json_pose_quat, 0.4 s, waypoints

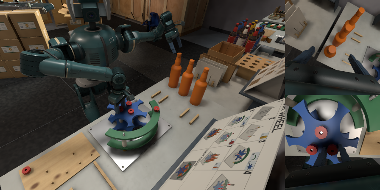R 429 -90 146, -1 -1 -100, 35 -94 1, 38. L 313 453 303, 50 18 -85, 35 -94 0, 110. Base. Camera 919 -362 724, -57 49 -65, 63 78 3
{"right": {"position": [0.429, -0.090, 0.146], "rotation": [0.003, 0.984, 0.179, -0.004], "gripper": 0.038}, "left": {"position": [0.313, 0.453, 0.303], "rotation": [0.047, -0.946, -0.171, -0.271], "gripper": 0.110}, "base": [0.000, 0.000, 0.000]}

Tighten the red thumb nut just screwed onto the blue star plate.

{"right": {"position": [0.429, -0.090, 0.147], "rotation": [0.002, 0.823, 0.568, -0.005]}}
